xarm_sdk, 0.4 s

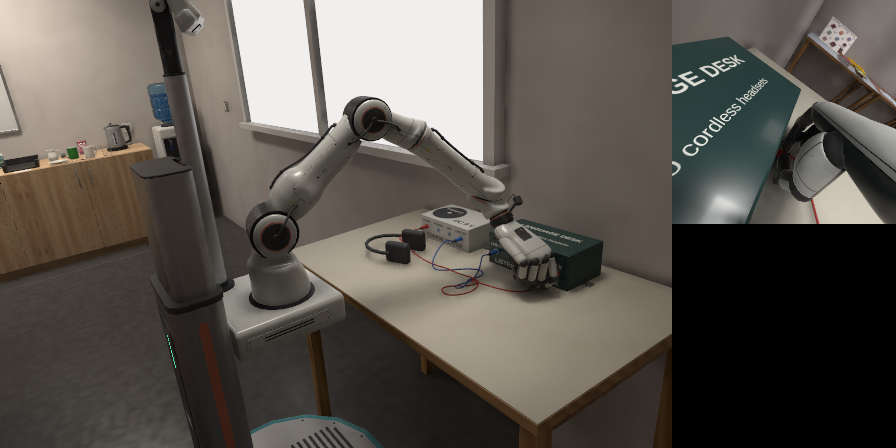R 676 -284 1, 5 0 -100, 0 -100 0, 0, tips 25 55 153, 27 80 154, 9 64 89, -14 60 80, -31 59 73. Base. Camera -334 -1039 660, 46 82 -34, 85 -52 -10
arm.set_servo_cartesian([675.9, -284.3, 1.4, -179.8, -3.1, 0.1])
arm.set_gripper_position(0)
arm.move_thumb(25.3, 55.0, 152.6)
arm.move_index(26.7, 80.4, 154.4)
arm.move_middle(9.3, 64.3, 88.8)
arm.move_ring(-14.1, 59.9, 80.0)
arm.move_little(-30.7, 59.0, 72.8)
base.move(0.0, 0.0, 0.0)

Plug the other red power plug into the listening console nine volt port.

arm.set_servo_cartesian([615.5, -282.7, 42.3, -180.1, -3.2, -4.3])
arm.move_thumb(28.3, 74.6, 142.0)
arm.move_index(30.2, 61.5, 143.5)
arm.move_middle(9.3, 64.3, 88.7)
arm.move_ring(-14.3, 60.3, 79.5)
arm.move_little(-30.1, 58.9, 72.8)
base.move(0.1, 0.0, 0.0)
